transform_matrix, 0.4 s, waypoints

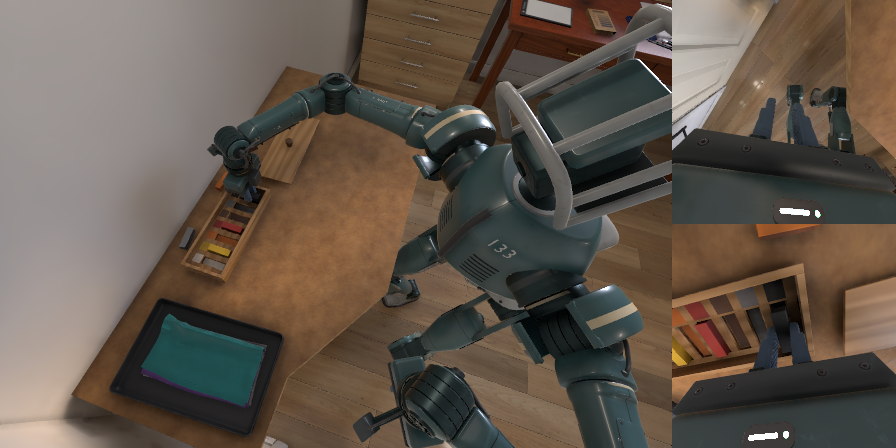R 523 -378 40, -1 -1 -100, -62 -79 1, 17. L 360 222 181, 0 0 -100, -18 -98 0, 24. Base. Camera 491 174 808, -20 -44 -88, -94 33 5
right matrix: 0.787 -0.617 -0.008 0.523 -0.617 -0.787 -0.008 -0.378 -0.001 0.011 -1.000 0.040; gripper: 0.017
left matrix: 0.984 -0.176 -0.002 0.360 -0.176 -0.984 0.001 0.222 -0.003 -0.001 -1.000 0.181; gripper: 0.024
base: 0.000 0.000 0.000

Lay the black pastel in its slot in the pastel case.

right matrix: 0.791 -0.612 -0.002 0.524 -0.612 -0.791 -0.001 -0.379 -0.001 0.002 -1.000 0.039; gripper: 0.015
